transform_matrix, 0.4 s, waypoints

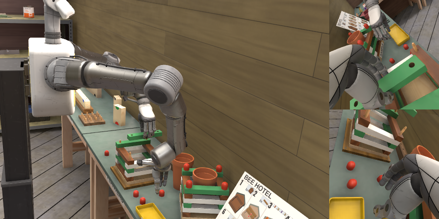R 444 -295 113, 0 0 -100, 42 91 0, 41, tips 14 22 134, 25 79 135, 7 79 135, -11 80 132. L 479 31 216, -1 1 -100, -11 99 1, 27, tips 15 -29 134, 25 -72 135, 7 -72 135, -11 -72 132. Camera -37 -1546 926, 34 88 -33, 94 -34 7
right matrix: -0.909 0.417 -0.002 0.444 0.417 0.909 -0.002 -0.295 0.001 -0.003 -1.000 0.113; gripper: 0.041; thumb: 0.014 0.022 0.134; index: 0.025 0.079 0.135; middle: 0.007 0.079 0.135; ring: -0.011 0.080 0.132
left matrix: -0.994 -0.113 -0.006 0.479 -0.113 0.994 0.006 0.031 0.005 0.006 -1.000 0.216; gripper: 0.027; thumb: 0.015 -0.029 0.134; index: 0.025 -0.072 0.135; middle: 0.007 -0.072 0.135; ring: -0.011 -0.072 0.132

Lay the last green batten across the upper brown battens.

right matrix: -0.909 0.417 -0.003 0.444 0.417 0.909 -0.003 -0.295 0.001 -0.004 -1.000 0.113; middle: 0.007 0.080 0.135
left matrix: -0.995 -0.095 0.003 0.449 -0.095 0.995 -0.001 -0.057 -0.003 -0.001 -1.000 0.210; gripper: 0.012; thumb: 0.017 -0.049 0.128; index: 0.024 -0.061 0.132; middle: 0.006 -0.066 0.133; ring: -0.011 -0.068 0.131
